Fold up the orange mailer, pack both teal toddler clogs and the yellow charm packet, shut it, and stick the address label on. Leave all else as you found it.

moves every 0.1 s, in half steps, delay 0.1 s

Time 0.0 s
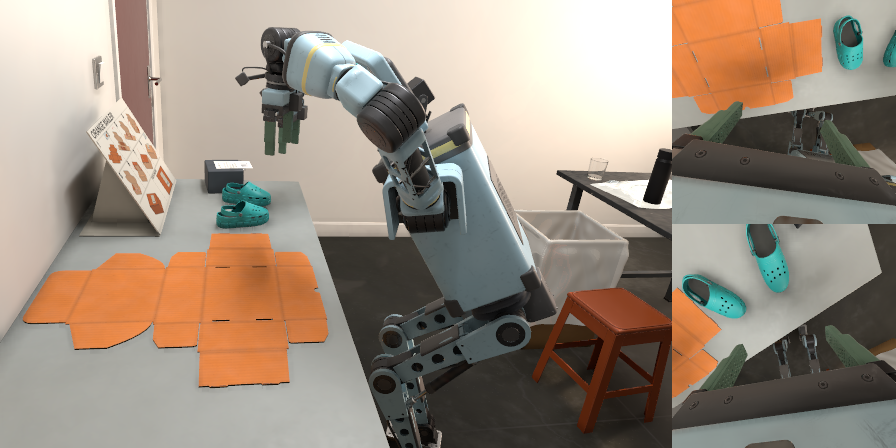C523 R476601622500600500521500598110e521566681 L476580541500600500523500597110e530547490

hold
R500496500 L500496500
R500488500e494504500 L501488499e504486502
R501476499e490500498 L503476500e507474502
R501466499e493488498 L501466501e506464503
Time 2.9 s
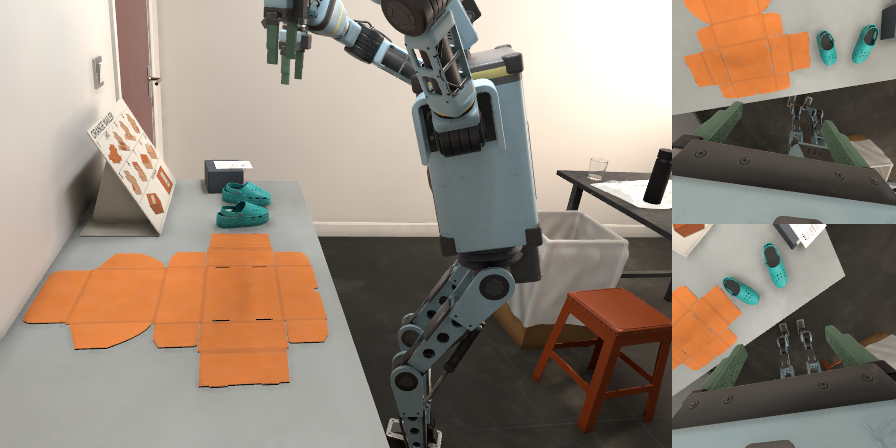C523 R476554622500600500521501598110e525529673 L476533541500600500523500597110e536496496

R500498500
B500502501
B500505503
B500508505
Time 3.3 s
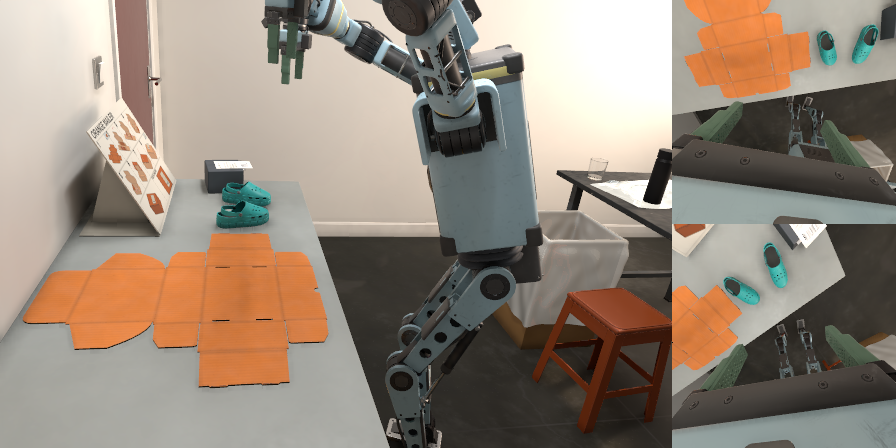C523 R475554621499600499521501598110e524529672 L476533540500600500522500598110e536496495

B500512507
B500515509
B500518511
B500521513
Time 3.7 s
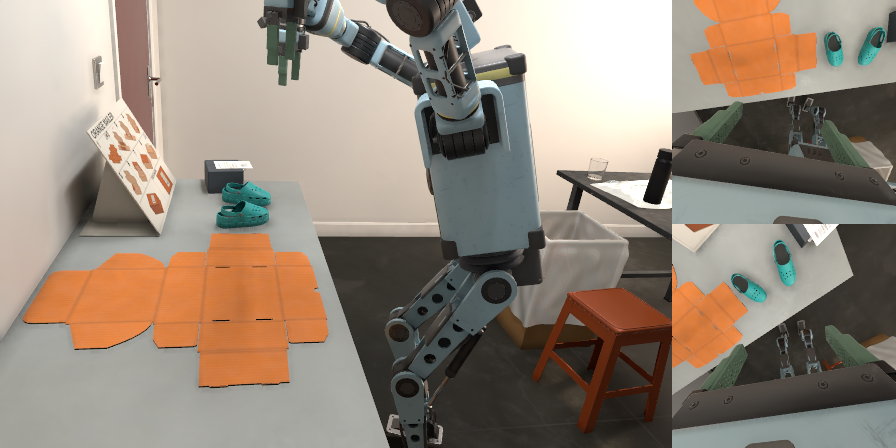C523 R473554611499600499518501598110e521529664 L476532530500600500520500598110e537496487

B499524514
L500500497 B499527516
B499529518
B500531519
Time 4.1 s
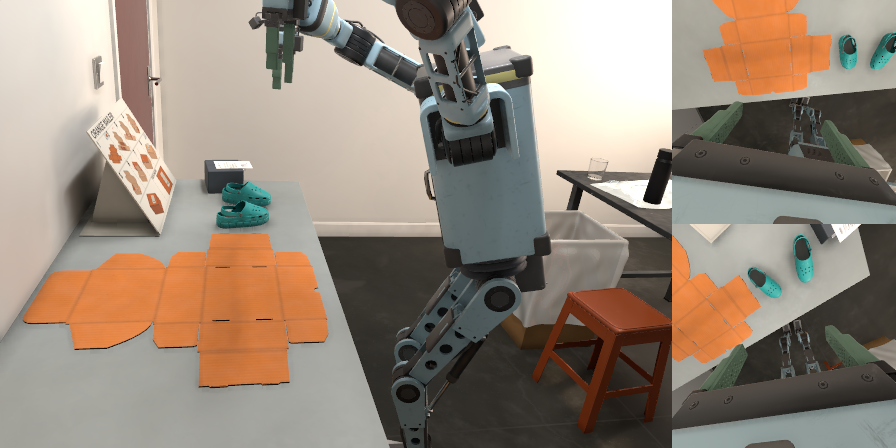C523 R471554593499600500513501599110e515529648 L477532512500600500515500599110e541496473

B500533520
B499535521
B499536521
B499537522
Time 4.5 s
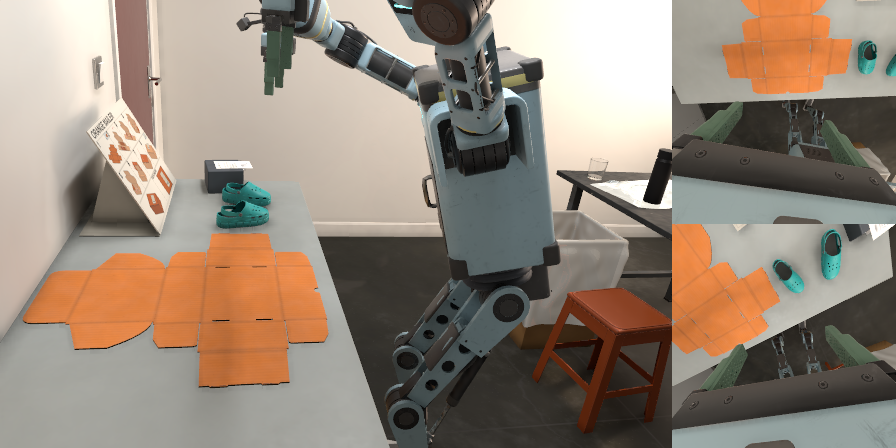C523 R468554570500600500507500600110e509529628 L480533490500600500508500600110e545496454

B499537523
B499538523
B499538523
B499538523
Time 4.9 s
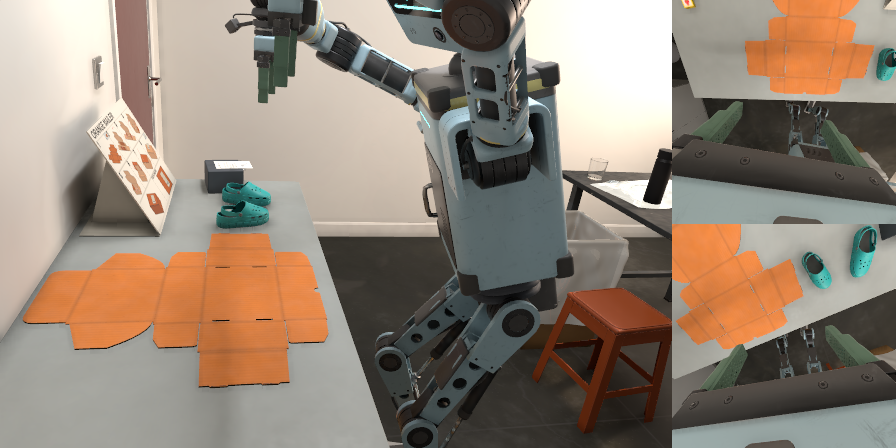C523 R467554544500600500500500600110e504529605 L484533465500600500501500600110e552496434

B499537523
B499537522
B499535521
B500534520
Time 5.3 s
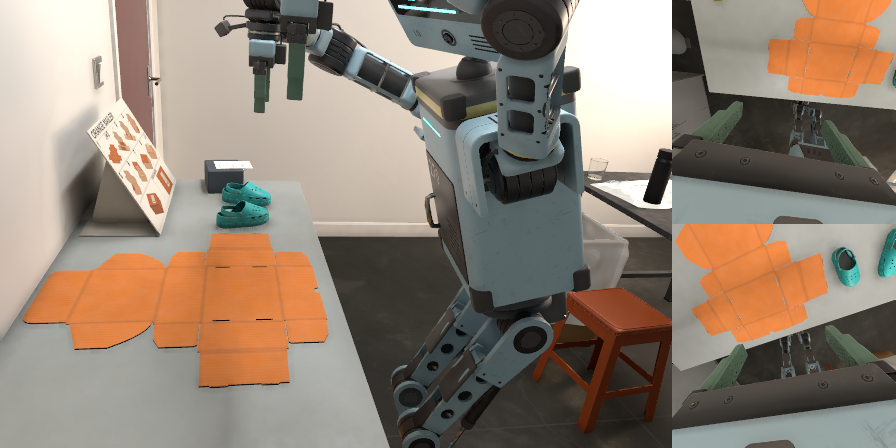C523 R468554519500600500493500600110e501529583 L491533441500600500494500600110e561496416

B500532520
B499530519
B499528517
B500526515
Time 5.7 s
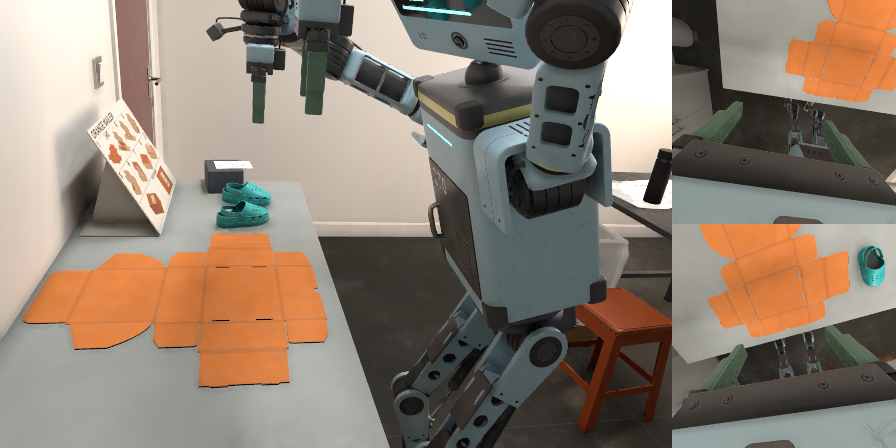C523 R470554499500600500487500599110e499529564 L497533422500600500489500599110e568496400

B500523514
B500520512
B500517510
B500514508
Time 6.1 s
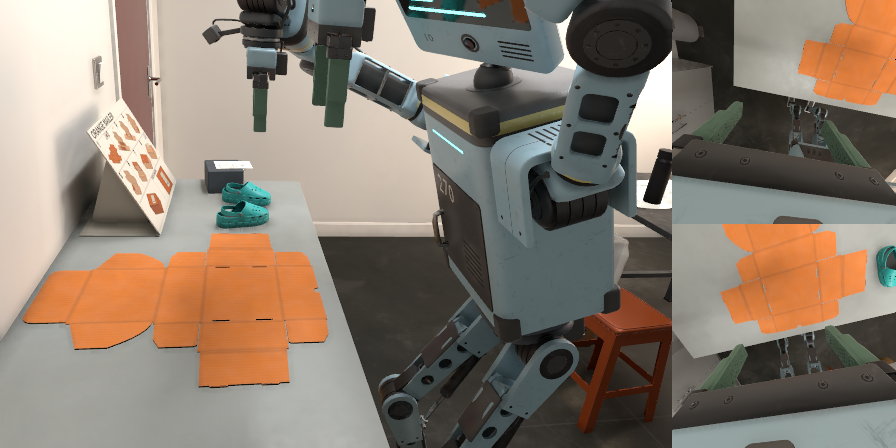C523 R471554485500600500483500599110e498529551 L502533409500600500485500599110e574496390

B500510506
B500507505
B500504503
hold
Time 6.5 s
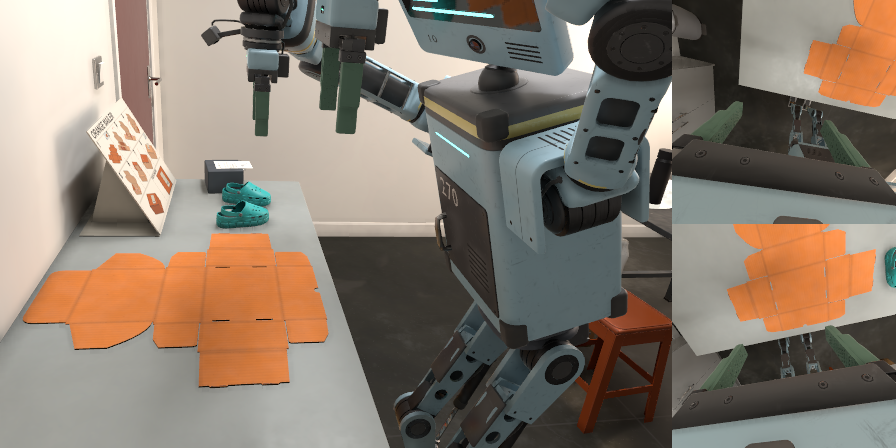C523 R472554479500600500482500598110e498529546 L504533405500600500483500599110e576496387

hold
hold
hold
hold
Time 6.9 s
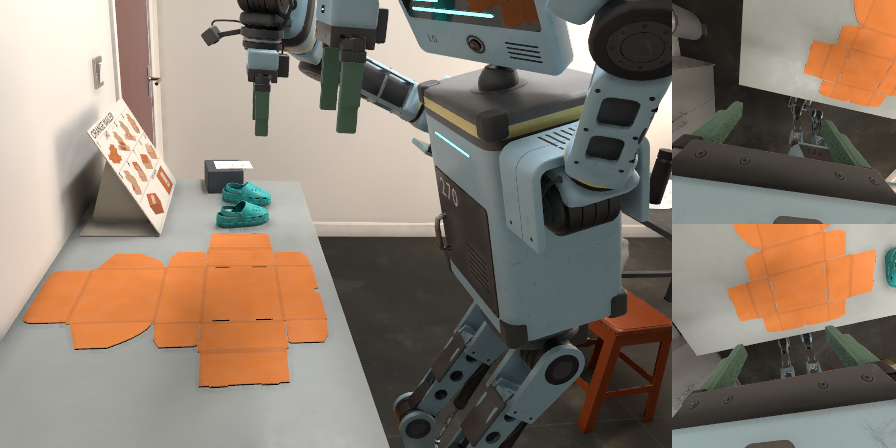C523 R472554480500600499482501598110e498529546 L504532405500600500483500599110e576496387

hold
R501500499
R503502494496502498500
R506504489493504495500
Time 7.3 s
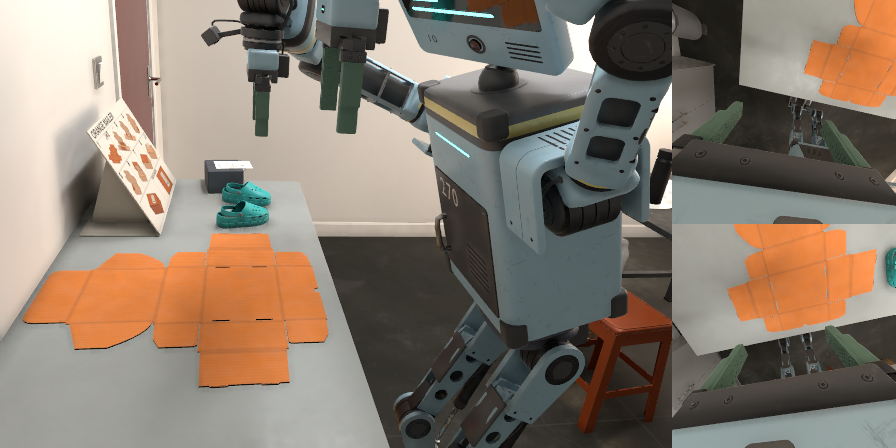C523 R473554479500600498483502598110e498530546 L504532405500600500483500599110e576496387

R509504486492506494500e500500506
R512506478488508492500e500496506
R518506472485512489500e497502503
R523506468484514485500e497508506
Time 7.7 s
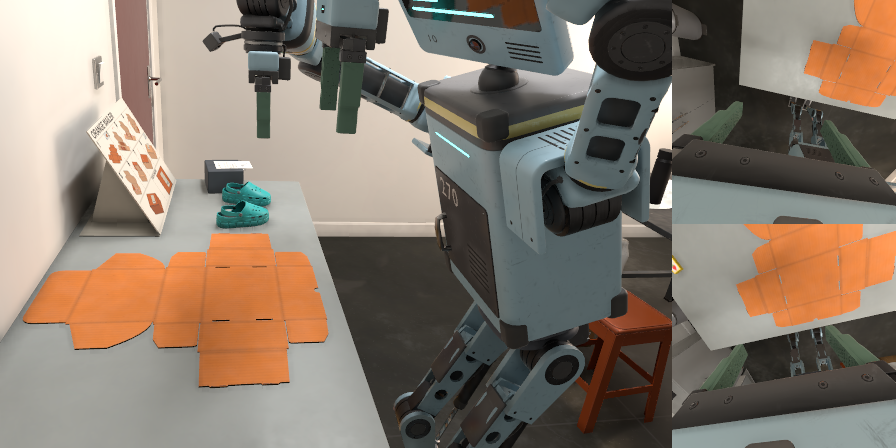C523 R476555474506599489489511599110e497530547 L504532405500600500483500599110e576496387

R526504463481516482500e498506510
R530504459478520479500e497504511
R536498456477522475500e497504511
R539492453476524471500e497508514
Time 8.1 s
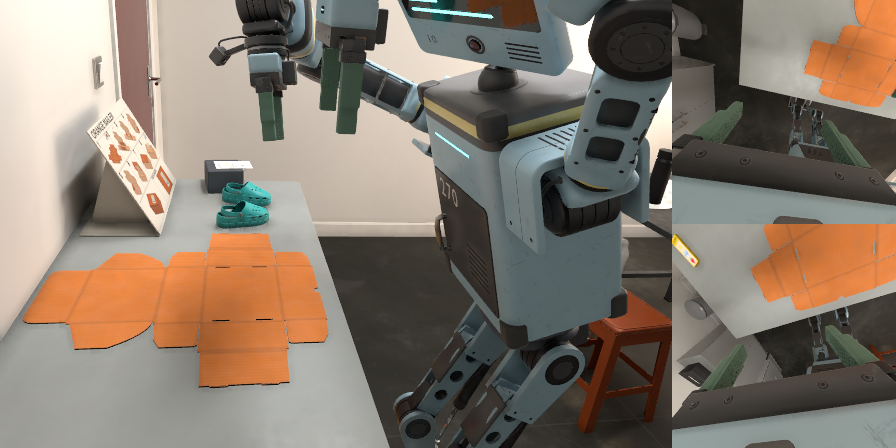C523 R482555465518594472507527596110e497531549 L504532405500600500483500599110e576496387

R539488451475530464500e495506513
R540484449476532457500e495512515
R542474451478534452500e495510515
R540466449478538447500e494510514
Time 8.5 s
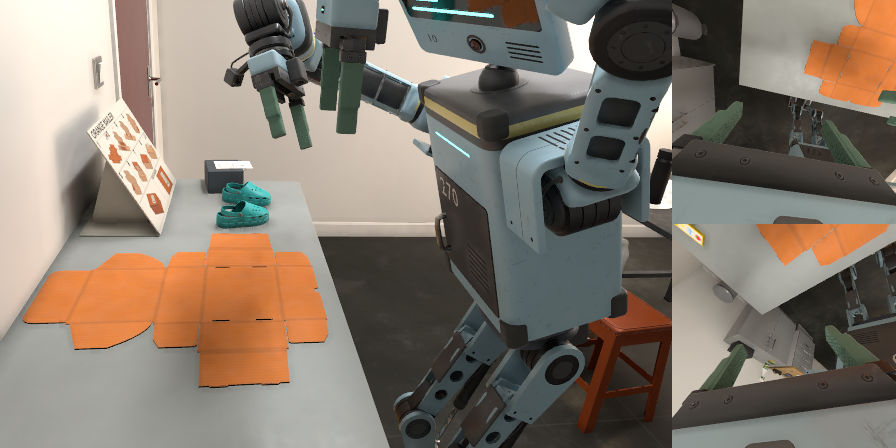C523 R491552454537578449540536584110e496533551 L504533405500600500483500599110e576496387

R536458451480540440500e495510518
R529454454484542433500e496510520
R520450457486544426500e494512517
R507444461489544420500e494514517
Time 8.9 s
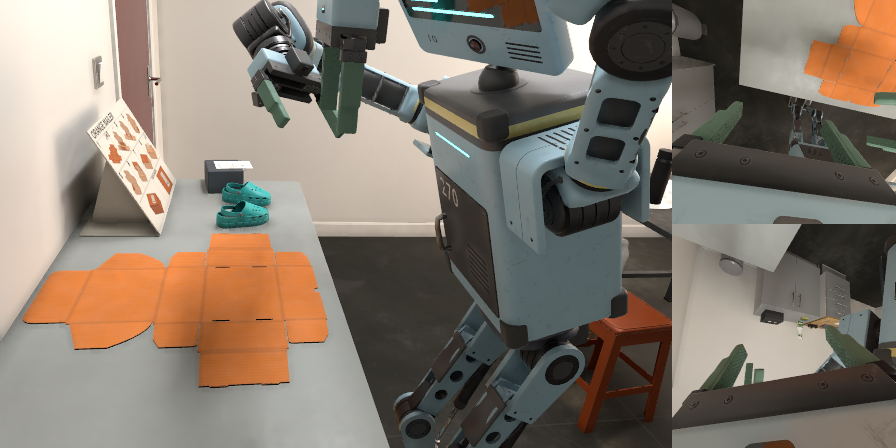C523 R498541444548548427578514561110e495534555 L504532405500600500483500599110e576496387

R493444466492544415500e494514517
R480444469494544408500e495510518
R463452474497544402500e495514521
R448462479500544397500e494516517
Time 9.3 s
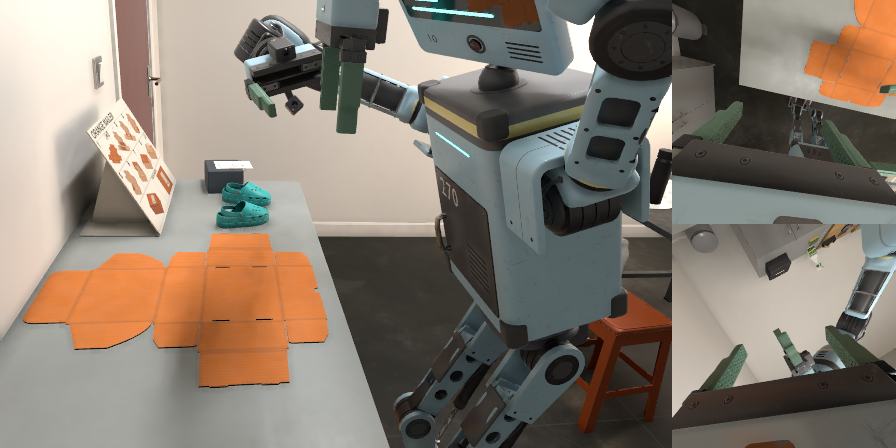C523 R494529437541512410584456532110e494537559 L504533405500600500483500599110e576496387

R433474486503542394500e496514520
R422488493503542394500e498512521
R414510501503542388500e496514520
R409532508503542388500
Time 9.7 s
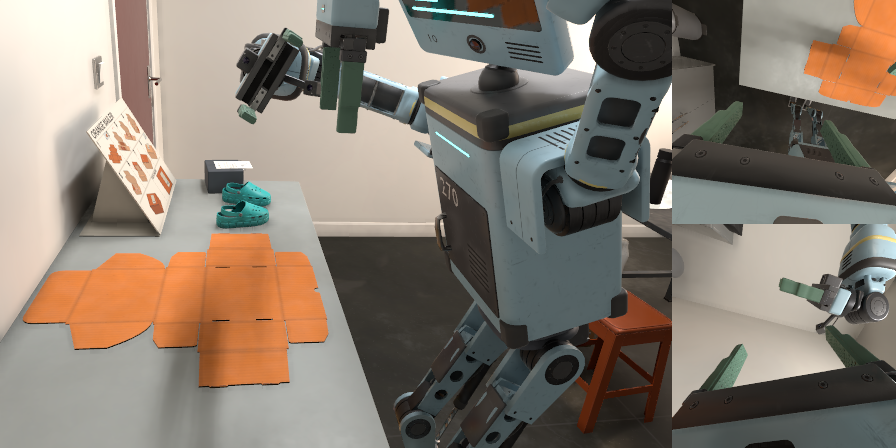C523 R477527435510492401529405511110e493540563 L504532405500600500483500599110e576496387

R406554516505542387500
R411574525506544388500
R422594534507546390500
R436608543507546393500
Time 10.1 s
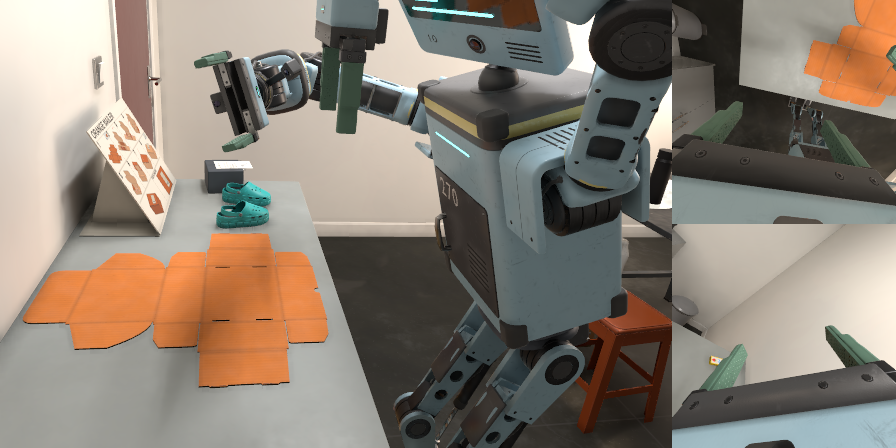C523 R458543440473504404448415511110e492543568 L504532405500600500483500599110e576496387

R447622552509548394500e501508521
R462630562511552400500e501506518
R474632575514554409500e501510521
R484630588515554419500e502514528
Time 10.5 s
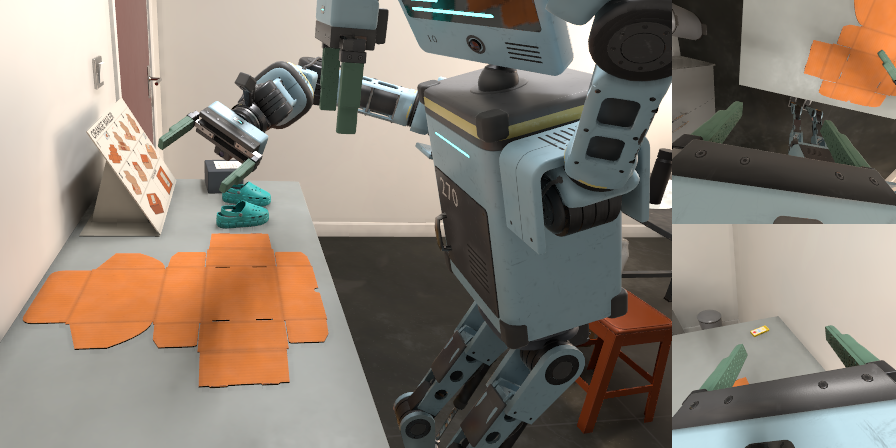C523 R449571454455540420411471536110e492546573 L504532405500600500483500599110e576496387

R487626601517554427500e503518533
R491618614521552437500e504522537
R496610623522548444500e507526543
R502600626523544451500e508528544
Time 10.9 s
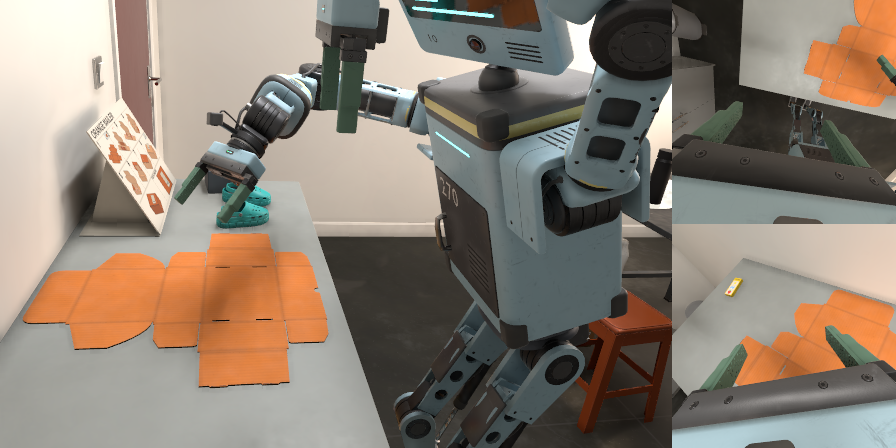C523 R447598479456573447427506568110e494552581 L504533405500600500483500599110e576496387

R506588630524542456500e511528547
R514582628526538460500e512528546
R520570620524534464500e515526543
R525558607523530468500e515522540
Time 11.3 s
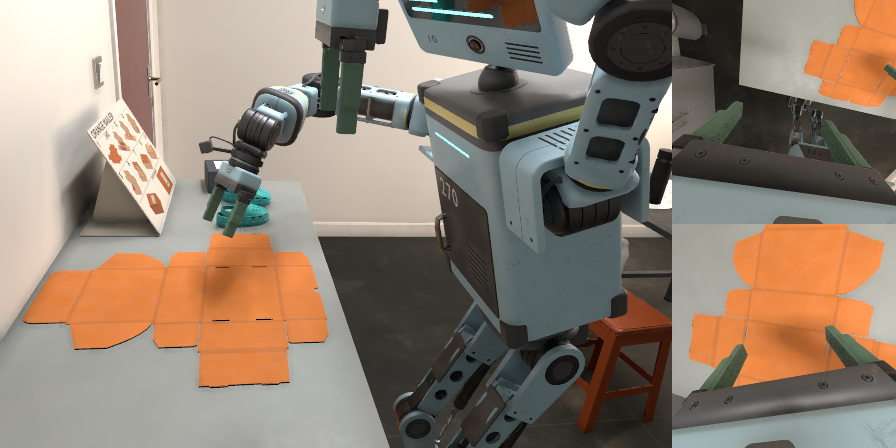C523 R450616507471592473454511588110e497558592 L504532405500600500483500599110e576496387

R530550597520526471500e514520536
R533546589518522472500e514520533
R531534578517520477500e514514527
R530526565515518478500e512512522
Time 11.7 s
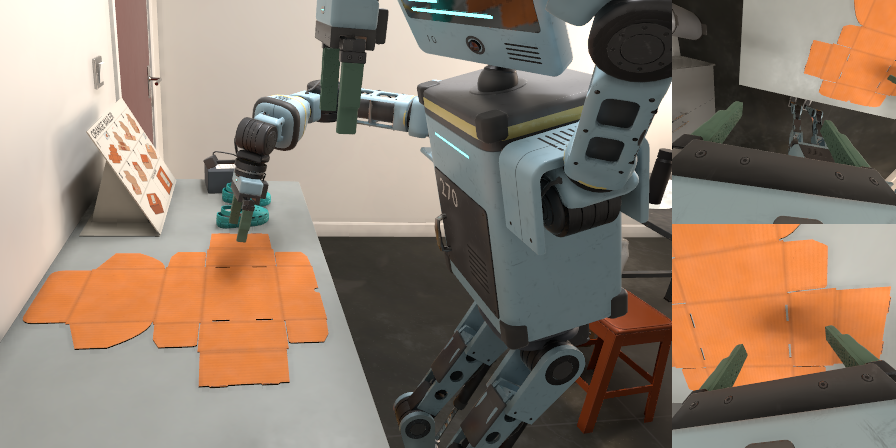C523 R457626527487599490472506596110e500562600 L504532405500600500483500599110e576496387

R527522554513514482500e511510517
R522516542509510486500e509508516
R517510533506508489500e508504512
R513508520506506492500e504506507
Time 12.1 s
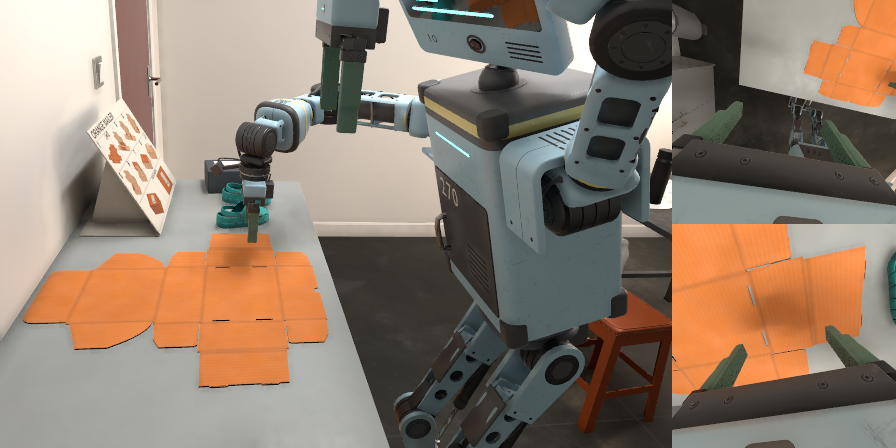C523 R463630537499600498482501598110e502564603 L504533405500600500483500599110e576496387

R507502510
hold
hold
hold
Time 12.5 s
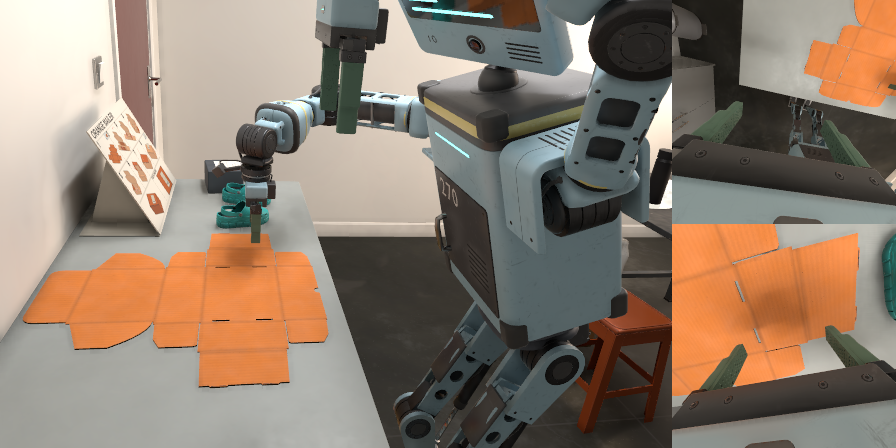C523 R464630538500600500483500599110e502564604 L504532405500600500483500599110e576496387

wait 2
L502500496
L506500489500496500500
L514500479501492501500
L521500470501490504500
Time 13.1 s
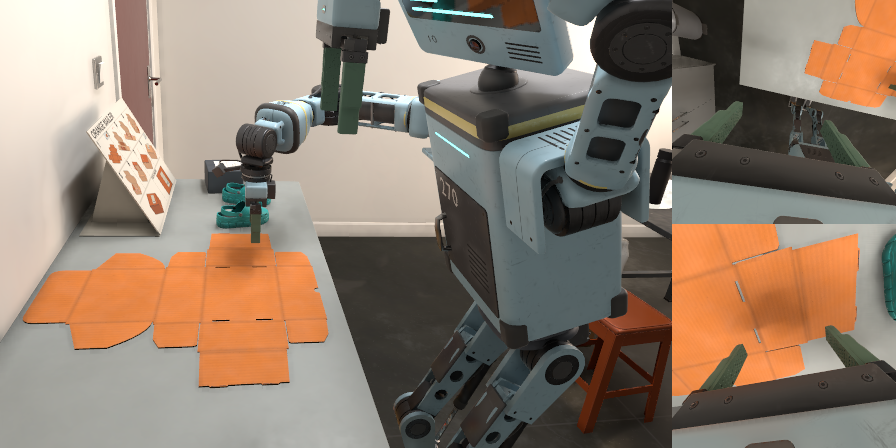C523 R463630538500600500483500599110e502564604 L505532403500600500481500598110e578497385

L527500461501488504500e538506482
L532502455503484503500e542508481
L536506451503482503500e546514476
L543512447504482504500e554522470
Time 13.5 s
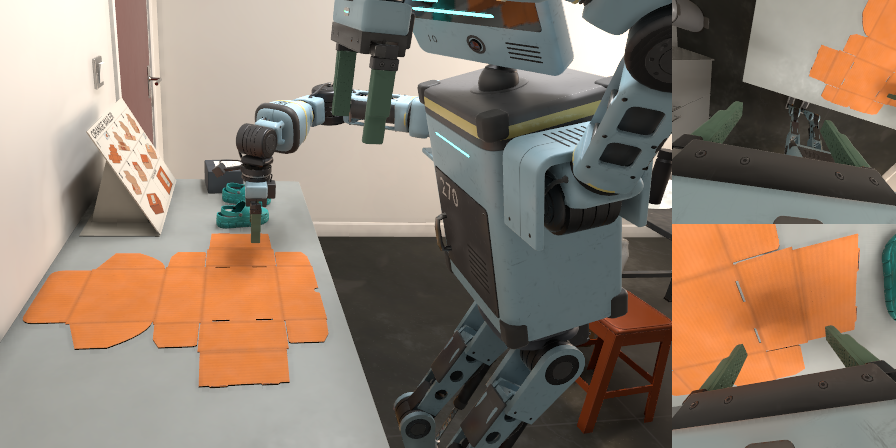C523 R464630538500600500483500599110e502564604 L511533394497600502471497596110e587499380

L549516444507480505500e558528466
L552524444508478503500e558534466
R500500500 L550532448511480503500e557542464
L549542455513482502500e555552463
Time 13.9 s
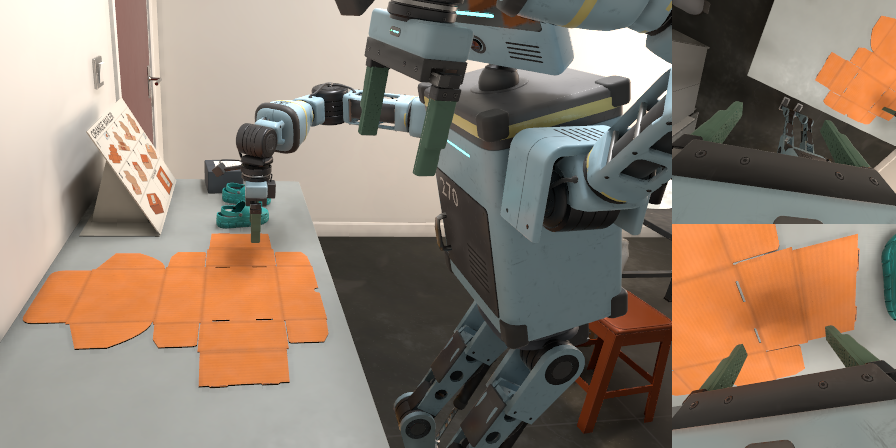C523 R464630538500600500483500598110e502564604 L521537382493600507457491590110e600507372

L546548461514482503500e553558463
L541556471515484502500e545566464
L533560483517488501500e538572465
L524568497517492501500e528578466
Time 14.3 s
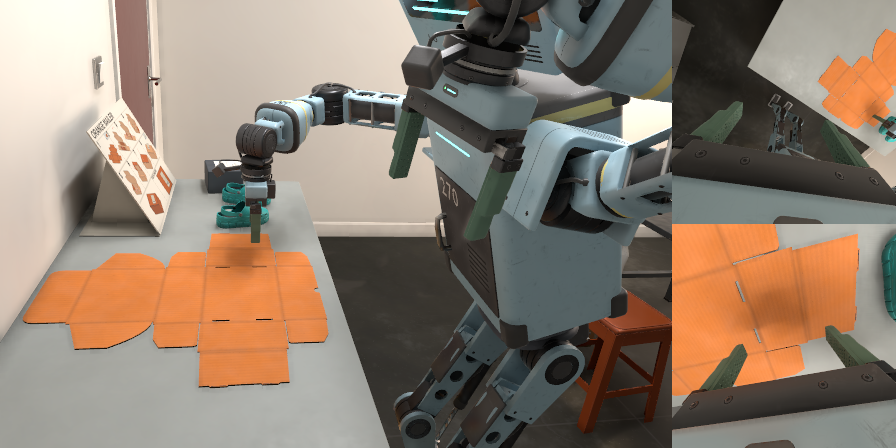C523 R464630538500600500483500598110e502564604 L531549374489598517446480582110e611522364

L517568509517496501500
L508568523517500501500
L499564534517502501500e497578476
L492560545516506499500e481582477
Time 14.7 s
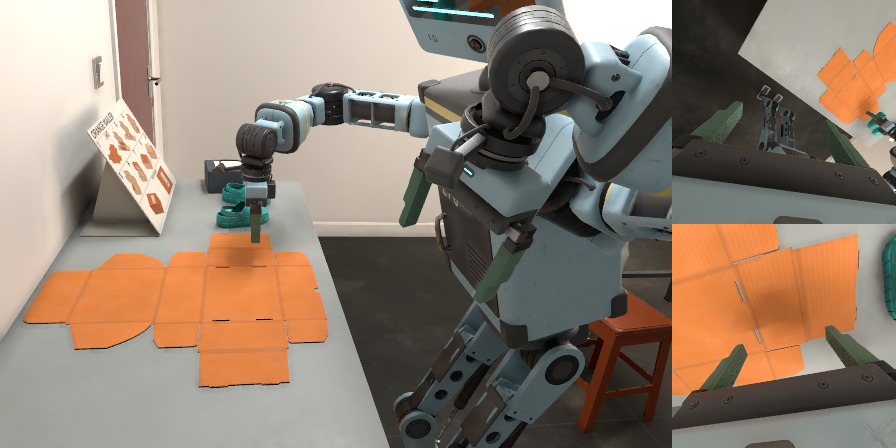C523 R463630538500600500483500599110e502564604 L534564378487595530445468577110e613540358

L485554555514510501500e468576480
L482546563511514500500e462572483
L482538569507516502500
L481532571507516502500e448552491
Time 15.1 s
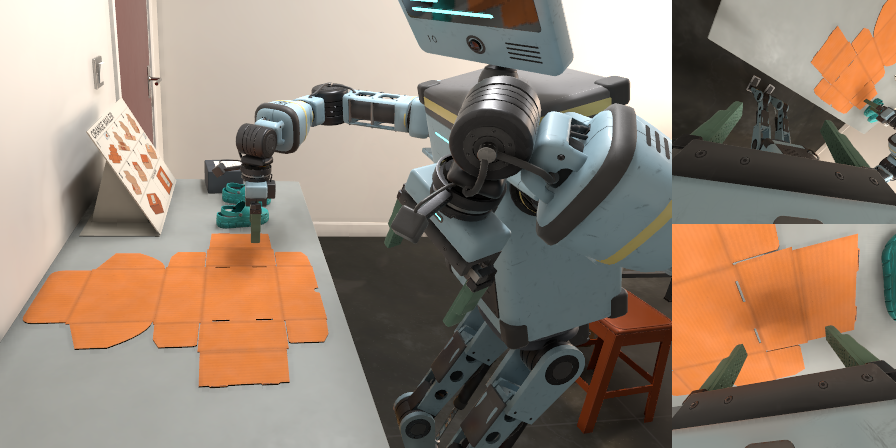C523 R463630538500600500483500599110e503564604 L531575391490591540451460578110e604556354

L483526573504518502500e446544495
L483518573503520503500e442532499
L486514570500518503500e443528500
L490510566498518504500e446520503
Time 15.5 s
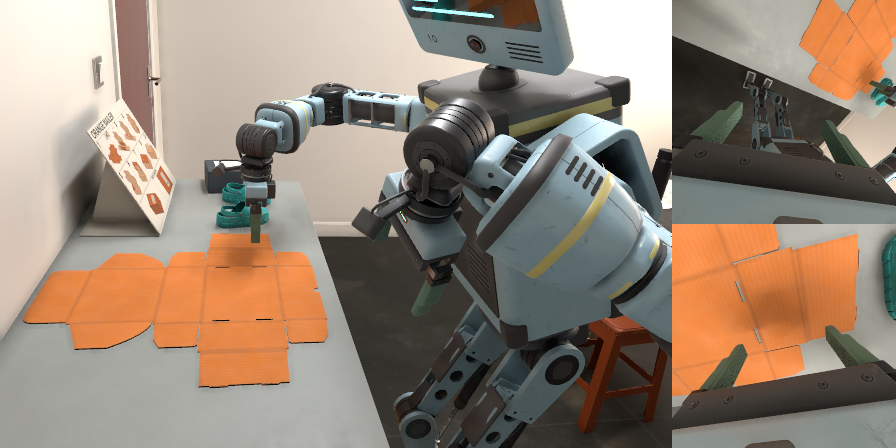C523 R463630538500600500483500599110e502564604 L527580407495590544463458583110e592564353

L493508561498518504500e450514505
L495504551498514504500e459508505
L498504545497512503500e462504505
L500502538496512504500e464502506
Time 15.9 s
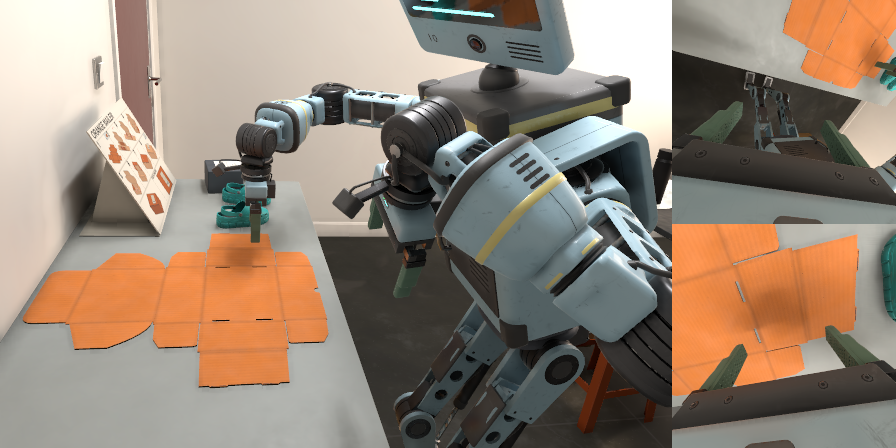C523 R463630538500600500483500599110e502564604 L526582419497591542475458587110e582566355

L500502530497510503500e469502507
L501502521499506501500e480500505
L501500513499504501500e487496504
L501500507
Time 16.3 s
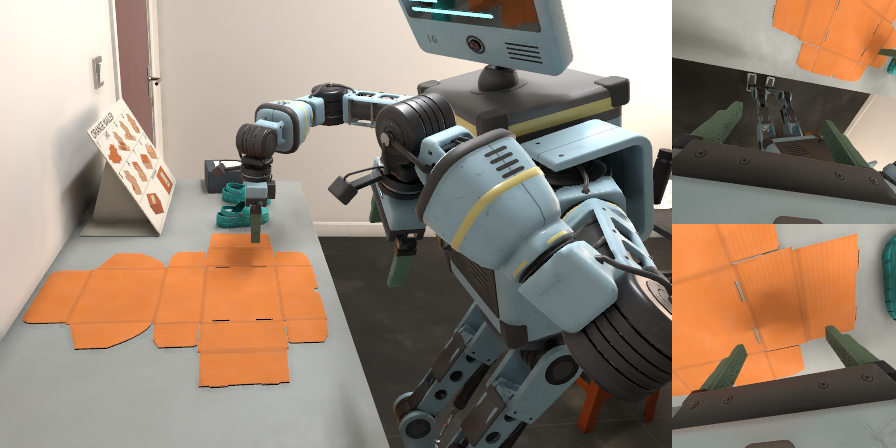C523 R463630538500600500483500599110e502564604 L526582425498592540481460590110e577566356

hold
hold
hold
R500500500500500500460 L484516509496500498477
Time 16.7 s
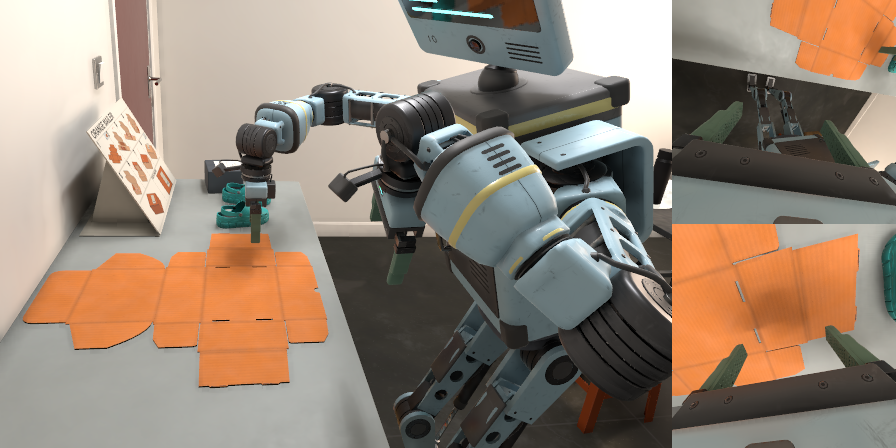C523 R463630538500600500483500599110e502564604 L527582426499592540482460590110e576566356

R500500500500500500460 L465534521492500500460
R499502501500500500460 L449548533489500500460
R499500501500500500460 L443558539486500499460
R500500500500500500460 L439562540484500501464
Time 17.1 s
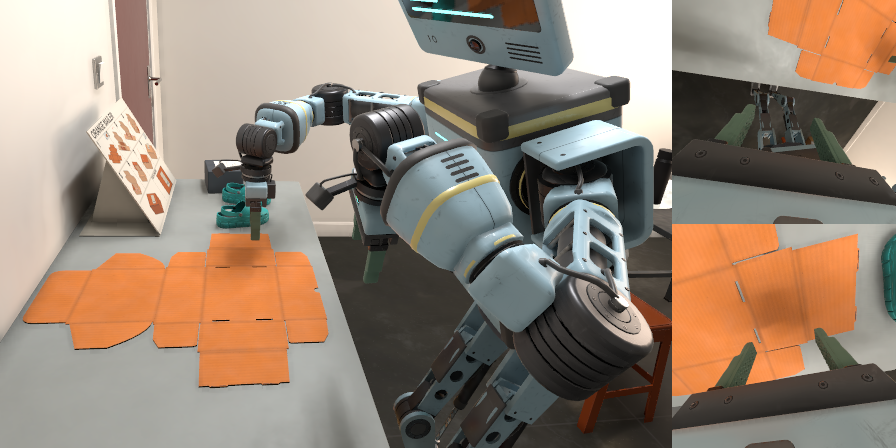C523 R463630538500600500483500599067e502564604 L517592432499595532482468593063e562572361

R500500500500500500460 L439560540484500501460
R500500500500500500460 L439560540486500499470
R500500500500500500461 L439560540486500499466
L439560540484500501500
